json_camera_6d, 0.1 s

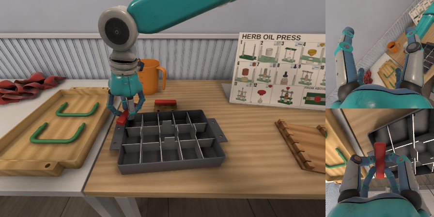R -104 8 393, -12 76 64, 47 61 -64, 28, tips 0 -19 121, 21 0 123, 0 22 123, -20 0 122. L -244 -295 10, 39 -31 87, 92 10 -38, 126, tips 0 73 123, 73 0 123, 0 -73 123, -73 0 123. Base. Head -20 38. Camera 362, 0 -79 -62
{"right": {"position": [-0.104, 0.008, 0.393], "rotation": [0.877, -0.223, 0.426, 0.466, 0.609, -0.642], "gripper": 0.028, "thumb": [0.000, -0.019, 0.121], "index": [0.021, 0.000, 0.123], "middle": [0.000, 0.022, 0.123], "ring": [-0.020, 0.000, 0.122]}, "left": {"position": [-0.244, -0.295, 0.010], "rotation": [-0.032, -0.945, -0.325, 0.920, 0.100, -0.379], "gripper": 0.126, "thumb": [0.000, 0.073, 0.123], "index": [0.073, 0.000, 0.123], "middle": [0.000, -0.073, 0.123], "ring": [-0.073, 0.000, 0.123]}, "base": [0.000, 0.000, 0.000], "head": [-0.349, 0.665]}

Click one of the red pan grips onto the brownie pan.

{"right": {"position": [-0.120, 0.018, 0.381], "rotation": [0.786, -0.302, 0.539, 0.605, 0.557, -0.570], "gripper": 0.013, "thumb": [0.000, 0.007, 0.103], "index": [-0.020, 0.002, 0.088], "middle": [0.001, -0.019, 0.088], "ring": [0.019, 0.002, 0.092]}, "left": {"position": [-0.244, -0.295, 0.009], "rotation": [-0.031, -0.945, -0.326, 0.920, 0.100, -0.379], "gripper": 0.126, "thumb": [0.000, 0.073, 0.123], "index": [0.073, 0.000, 0.123], "middle": [0.000, -0.073, 0.123], "ring": [-0.073, 0.000, 0.123]}, "base": [0.000, 0.000, 0.000], "head": [-0.348, 0.664]}
